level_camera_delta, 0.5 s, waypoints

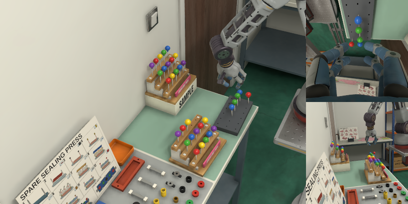R 278 1144 1339, 29 92 25, -84 13 53, 31, tips 18 -24 146, 18 24 146, -18 24 146, -18 -23 146. Base. Camera 1350, -4 68 73, 100 7 0

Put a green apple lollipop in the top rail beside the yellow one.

R527583521531488499501t500501500i500500500m500500500r500500500
